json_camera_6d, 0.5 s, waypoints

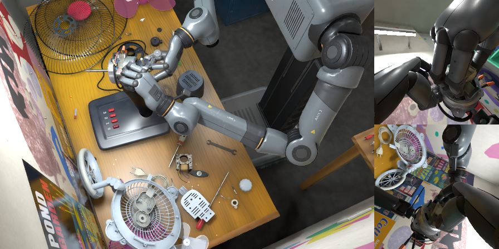R -130 -168 1118, -96 19 18, 12 93 -36, 29, tips 16 24 123, 26 70 125, 6 70 126, -14 43 57. L -185 -142 1072, -87 -29 41, 18 58 80, 0, tips 17 -37 107, 25 -54 109, 6 -44 75, -13 -41 67. Base. Camera 1384, 4 -38 -93
{"right": {"position": [-0.130, -0.168, 1.118], "rotation": [0.238, 0.325, 0.915, 0.118, 0.926, -0.360], "gripper": 0.029, "thumb": [0.016, 0.024, 0.123], "index": [0.026, 0.070, 0.125], "middle": [0.006, 0.070, 0.126], "ring": [-0.014, 0.043, 0.057]}, "left": {"position": [-0.185, -0.142, 1.072], "rotation": [0.467, -0.762, 0.450, 0.179, 0.579, 0.796], "gripper": 0.000, "thumb": [0.017, -0.037, 0.107], "index": [0.025, -0.054, 0.109], "middle": [0.006, -0.044, 0.075], "ring": [-0.013, -0.041, 0.067]}, "base": [0.000, 0.000, 0.000]}

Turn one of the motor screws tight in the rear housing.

{"right": {"position": [-0.129, -0.170, 1.119], "rotation": [0.240, 0.326, 0.914, 0.118, 0.925, -0.361], "gripper": 0.014, "thumb": [0.026, 0.080, 0.089], "index": [0.023, 0.037, 0.112], "middle": [0.006, 0.036, 0.108], "ring": [-0.013, 0.043, 0.057]}, "left": {"position": [-0.188, -0.147, 1.073], "rotation": [0.487, -0.601, 0.634, 0.156, 0.774, 0.614], "gripper": 0.000, "thumb": [0.020, -0.051, 0.099], "index": [0.024, -0.040, 0.099], "middle": [0.006, -0.044, 0.072], "ring": [-0.013, -0.041, 0.064]}, "base": [0.000, 0.000, 0.000]}
